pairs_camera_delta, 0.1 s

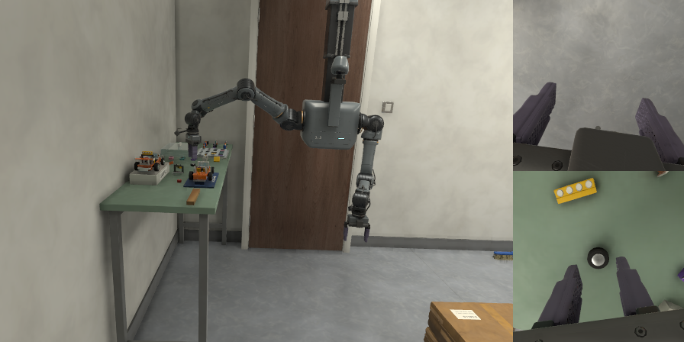R -364 -86 1950, -5 97 25, -53 -24 82, 40. L 505 345 1750, -5 97 25, -100 -5 2, 94. Base. Camera 1325, 5 -97 -25

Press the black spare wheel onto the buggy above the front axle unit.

R: position x=+0 y=+20 z=+5 | L: position x=+0 y=+0 z=+0 | base forward=+0 left=+0 turn_left=+0.0
